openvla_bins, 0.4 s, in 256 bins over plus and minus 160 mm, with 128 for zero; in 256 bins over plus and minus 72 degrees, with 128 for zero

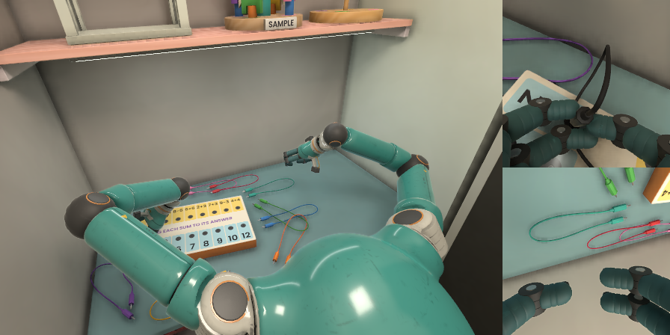R 159 -20 999, -41 34 85, -90 1 -44, 22, tips 0 -20 129, 12 19 131, -12 19 131. L -382 237 862, -66 73 18, -56 -64 53, 0, tips 0 8 129, 12 -14 133, -12 2 128. Base. Camera 716, -4 -84 -54

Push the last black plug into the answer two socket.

128 128 128 128 128 128 45 128 128 128 128 128 128 128 128 128 128 127 127 128 128 128 0 128 128 128 128 128 128 128 128 128 128 128 128
